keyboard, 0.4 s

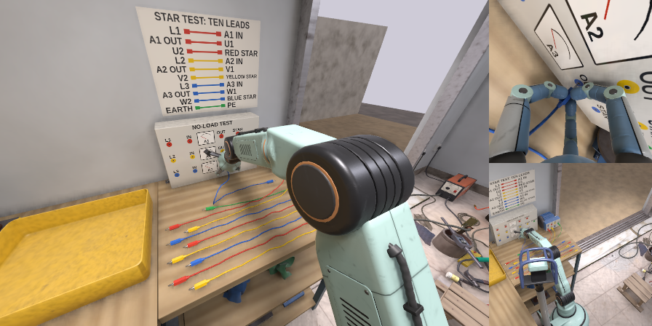R -88 392 629, -27 71 65, 66 -36 66, 8, tips 0 -13 133, 8 4 133, -12 7 133. Base. Head -24 30. Camera 1307, 0 51 86, 100 0 0

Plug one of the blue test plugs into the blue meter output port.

> a2 w4 x8
